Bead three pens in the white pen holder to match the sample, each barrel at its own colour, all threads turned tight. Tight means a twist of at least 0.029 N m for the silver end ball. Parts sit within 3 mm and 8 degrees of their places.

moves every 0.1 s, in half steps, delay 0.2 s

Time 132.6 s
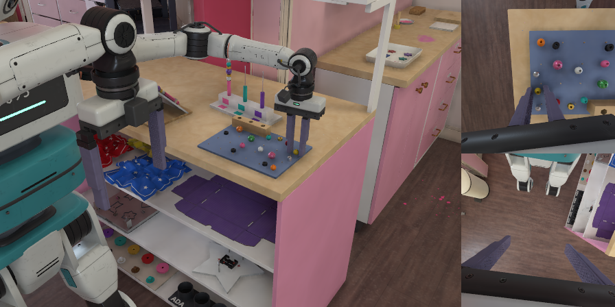C532 R455611403500600500556500583128e406551346 L545664513500600500414500551025e475590541

L502500501500500500487
hold
L501500498
hold
L500492500
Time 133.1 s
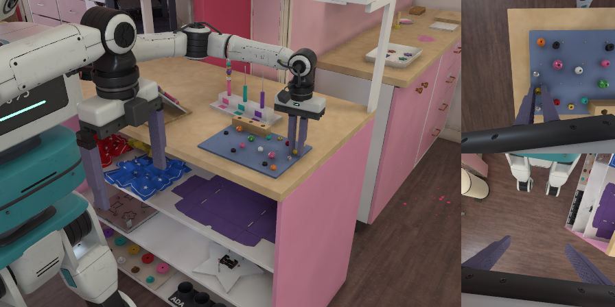C532 R455611403500600500556500583128e406551346 L545664513500600500414500551014e475590541

L500476500
L494460511
L486448527500496500500
L478442548500490500500
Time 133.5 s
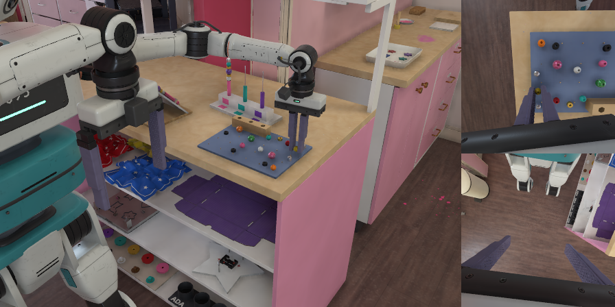C532 R455611403500600500556500583128e406551346 L545660513500600500414500551014e475589541

L468442567500488500500
L463446577500486500500
L460448581499486502500
L460448581500486503500
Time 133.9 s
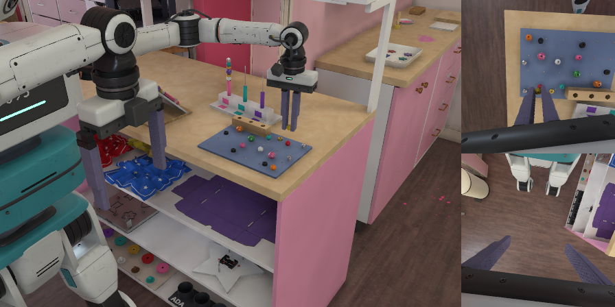C532 R455611403500600500556500583128e406551346 L539648525501600500411501545014e469584548

L463448580502486501500e457478530
L462448582500486500500e456484527
L462448582500484500500e457482522
L462448582502484501500e464482517
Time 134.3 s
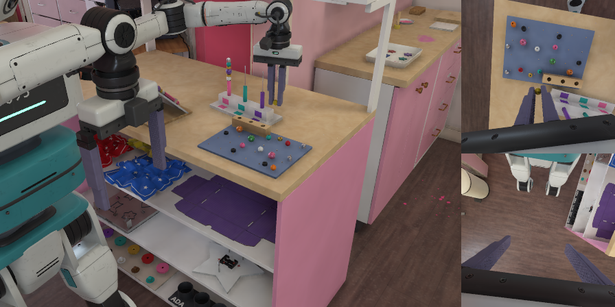C532 R455611403500600500556500583128e406551346 L531636543501600500406500535014e458577556

L460448581502486501500
L462450582500486500500
L461456583500486500500
L459464585500486503500
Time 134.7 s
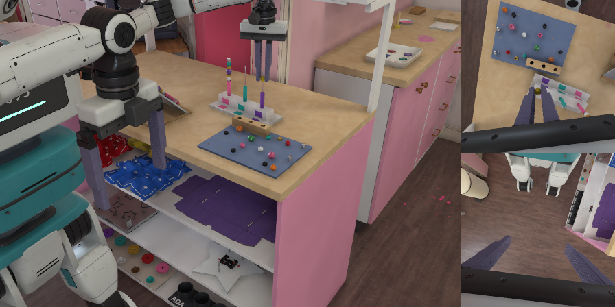C532 R455611403500600500556500583128e406551346 L522625561501600500403501524014e449573560

L459472585502486501500e478474506
L465480574502488501500e479464501
L475486552500492500500
L489492527500494500500
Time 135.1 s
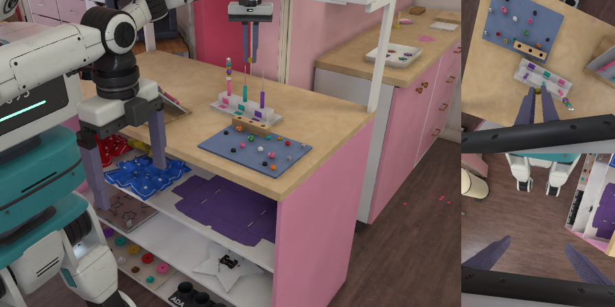C532 R455611403500600500556500583128e406551346 L514617580500600500401500514014e444569562

L496498512
hold
L500500500
hold
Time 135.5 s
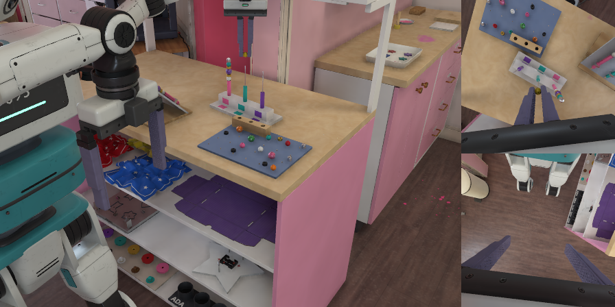C532 R455611403500600500556500583128e406551346 L511616585500600499401500510014e442566562

L500508500
L500522500
L499530502
L500534500
L500536500
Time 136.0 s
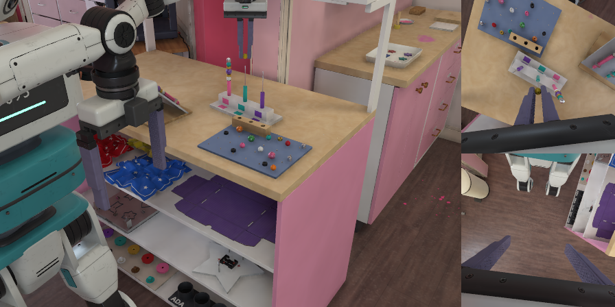C532 R455611403500600500556500583128e406551346 L511618585500600500401500510014e442566562

L500540500
L500552500
L500568500
L500568500
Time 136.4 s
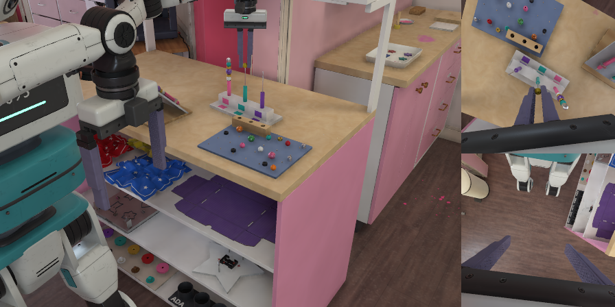C532 R455611403500600500556500583128e406551346 L511626585500600500401500510014e440568563

L500550500
L500528500
L500512500
hold
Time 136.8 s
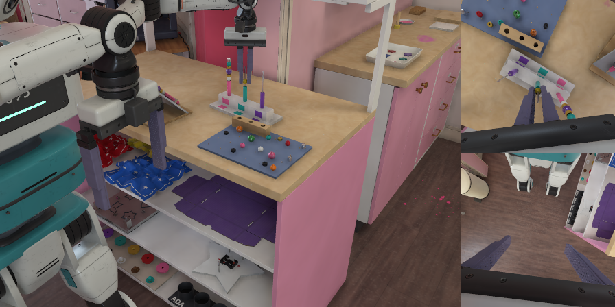C532 R455611403500600500556500583128e406551346 L511639585500600500401500510014e440569563

hold
L500500500500500500510
hold
hold
hold
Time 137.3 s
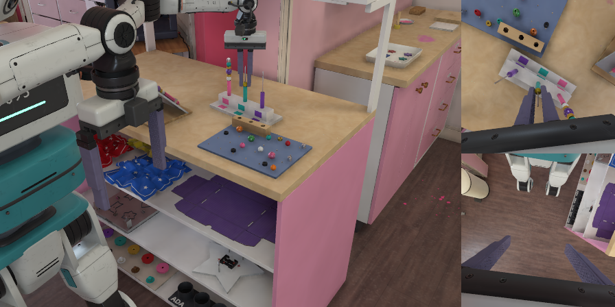C532 R455611403500600500556500583128e406551346 L511641585500600500401500510014e440570563

hold
hold
L498500499
L498498486
L498498470
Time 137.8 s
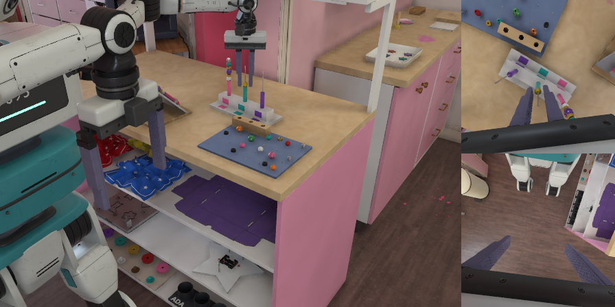C532 R455611403500600500556500583128e406551346 L511641585500600500401500510024e439570563

L491502450
L484508432e469496507
L475520422e464496507
L467534419e465494506
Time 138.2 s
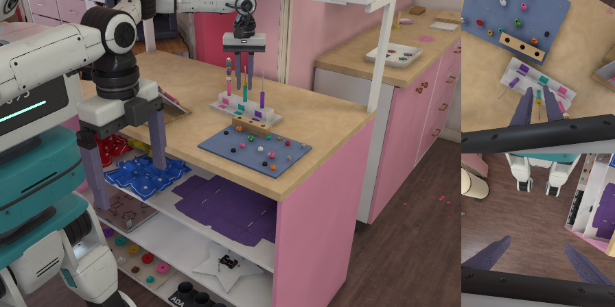C532 R455611403500600500556500583128e406551346 L510641577500600500401500510024e437568564

L461542419e469494504
L460542421e475496503
L462540425
L466538430
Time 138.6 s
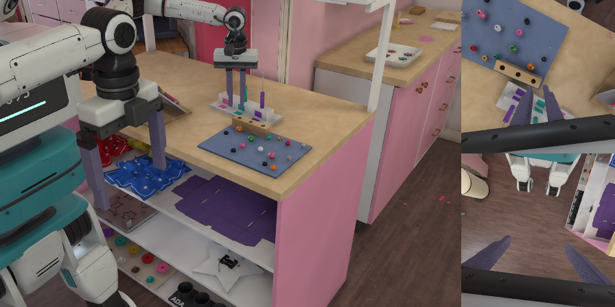C532 R455611403500600500556500583128e406551346 L502649559500600501401500510024e429567565

L474530449
L485518468
L492508484
hold
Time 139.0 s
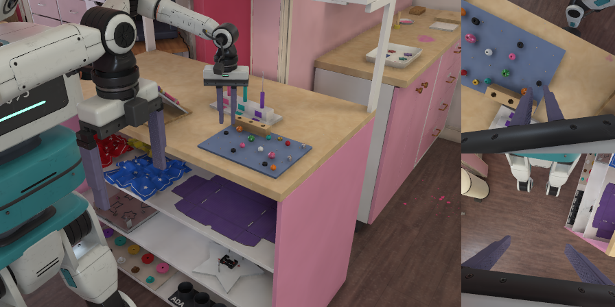C532 R455611403500600500556500583128e406551346 L496656546500600500401500510024e427566565

hold
hold
L500514500
L500528500
L500534500
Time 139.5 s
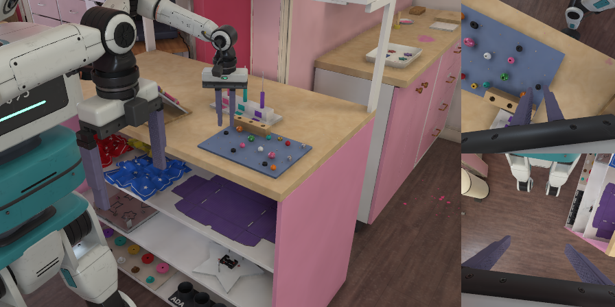C532 R455611403500600500556500583128e406551346 L495657545500600500401500510024e427566565

L500530503
L499518502
hold
hold
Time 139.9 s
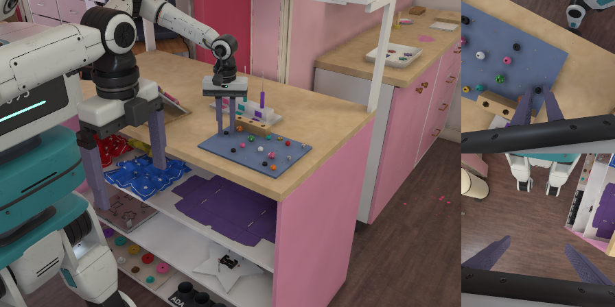C532 R455611403500600500556500583128e406551346 L495664545500600500401500510024e429566565

hold
L500500500501500498486
hold
hold
hold
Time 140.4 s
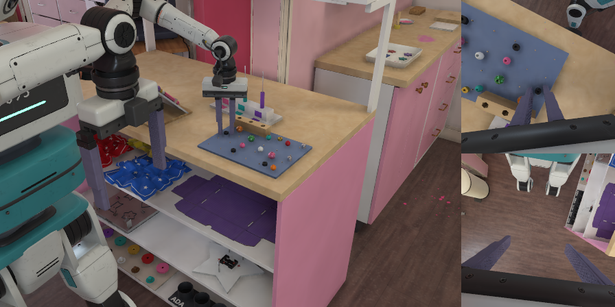C532 R455611403500600500556500583128e406551346 L495664545500600500401500510024e429566565

hold
hold
L500496500
L500482500e494504501
L502464504e489502501
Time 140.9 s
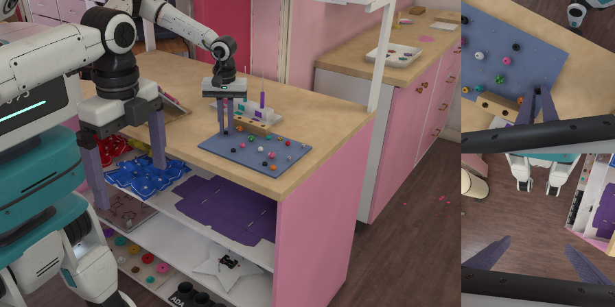C532 R455611403500600500556500583128e406551346 L495664545501600500401500510014e429566565

L508444519e487496500
L515430537e487494500
L523426556e494500501
L527424569
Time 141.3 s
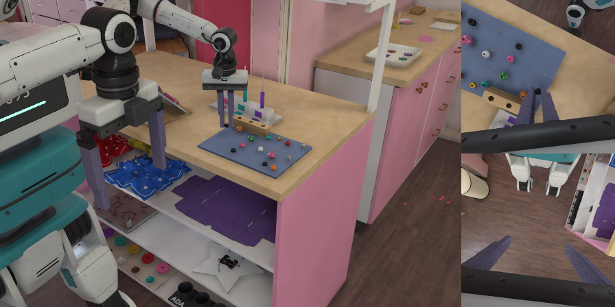C532 R455611403500600500556500583128e406551346 L496656547501600500401501510014e426566565

L529424573
L531424575
L531424575
L531426575
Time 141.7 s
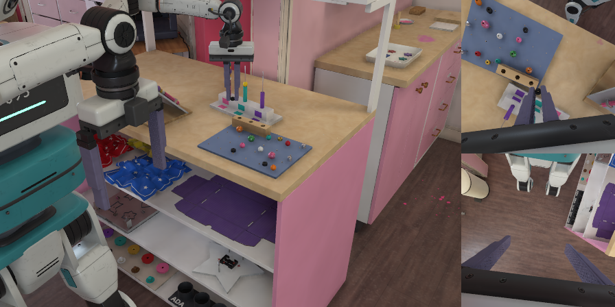C532 R455611403500600500556500583128e406551346 L501639561501600499401501510014e426565565

L530426572
L528430568
L522448553
L514468534
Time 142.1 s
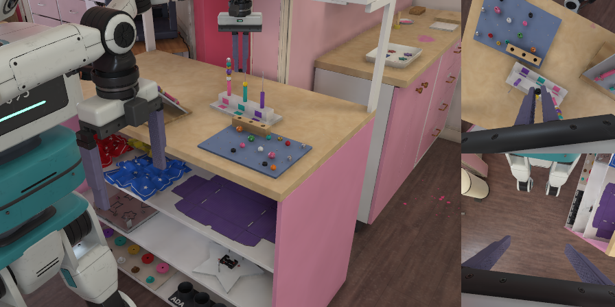C532 R455611403500600500556500583128e406551346 L508622577500600499401501510014e434564564

L506484518
hold
hold
hold
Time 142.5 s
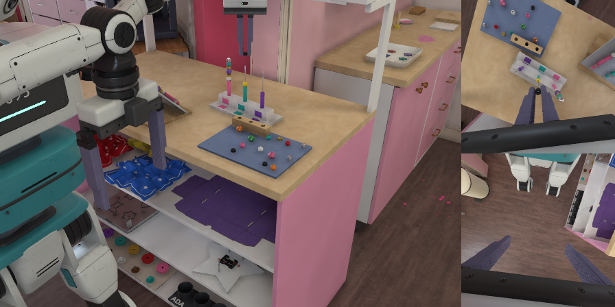C532 R455611403500600500556500583128e406551346 L511614585500600500401501510014e441564562

L500514500
L500528500e496514505
L500536500
L501540498
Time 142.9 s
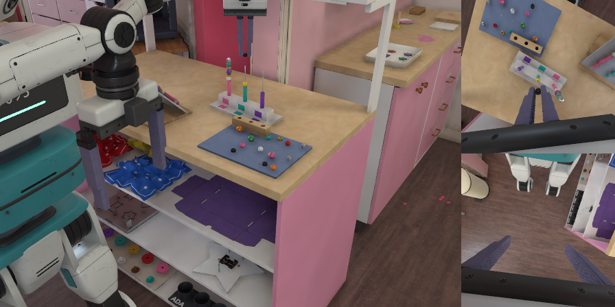C532 R455611403500600500556500583128e406551346 L511616585500600500401500510014e441564562

L500536500
L500536500
L500548500
L500562500
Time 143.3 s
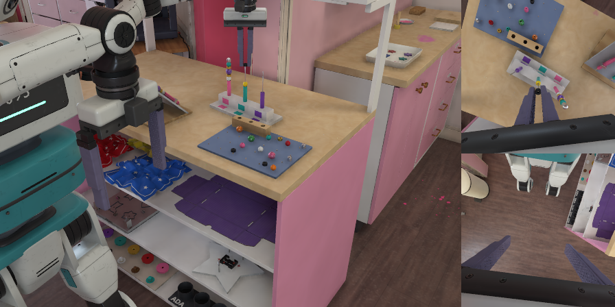C532 R455611403500600500556500583128e406551346 L511624585500600500401500510014e440566563

L500554500
L500536500
L500518500
hold
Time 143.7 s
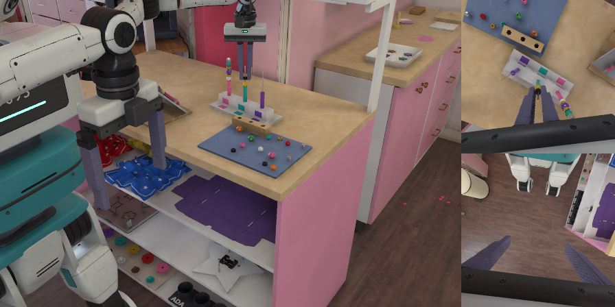C532 R455611403500600500556500583128e406551346 L511636585500600500401500510014e439568563

hold
L500500500500500500516
hold
hold
hold
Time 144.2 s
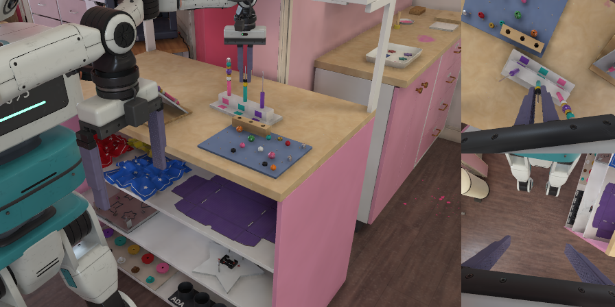C532 R455611403500600500556500583128e406551346 L511637585501600500401501510014e439568563

hold
hold
L500500497
L499500484
L497496468
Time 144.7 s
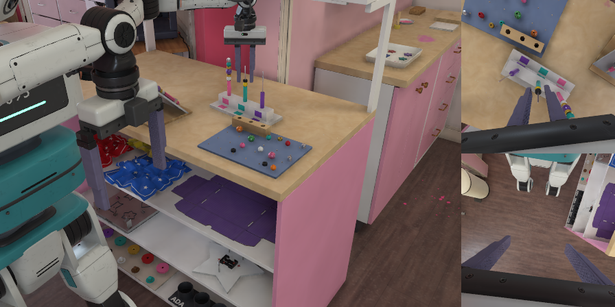C532 R455611403500600500556500583128e406551346 L511637585501600500401501510030e439568563

L498486448
L500480432
L510490419e503500500
L519506411e517510498
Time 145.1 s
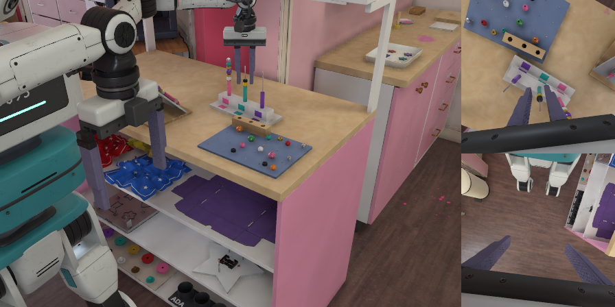C532 R455611403500600500556500583128e406551346 L511636578501600500401501510030e437567564

L524522404499502502500
L524532404
L524536407
L524536407
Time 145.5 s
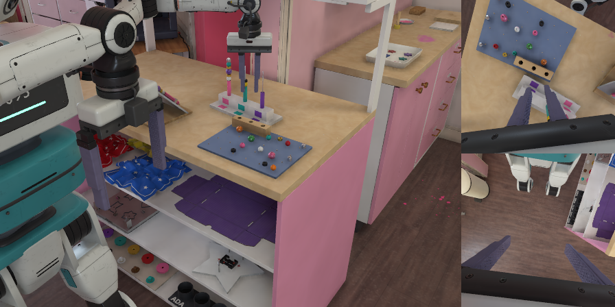C532 R455611403500600500556500583128e406551346 L514637559500600501401500511030e439568563

L524536407
L524538407
L525538406
L524536407
